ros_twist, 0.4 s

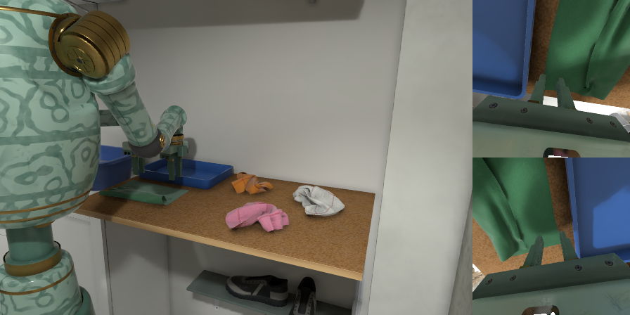R 505 -78 59, 1 1 -100, 100 0 1, 32. L 505 91 53, 0 -1 -100, -100 1 0, 22. Base. Camera -486 -799 440, 87 42 -25, 43 -90 1

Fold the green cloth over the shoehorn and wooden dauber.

right_twist: {linear: {x: -0.054, y: 0.016, z: 0.011}, angular: {x: 0.00, y: 0.00, z: 0.00}}
right_gripper: {position: 0.066}
left_twist: {linear: {x: -0.055, y: -0.012, z: 0.016}, angular: {x: 0.00, y: 0.00, z: 0.00}}
left_gripper: {position: 0.056}
cmd_vel: {linear: {x: 0.000, y: 0.000}, angular: {z: 0.000}}
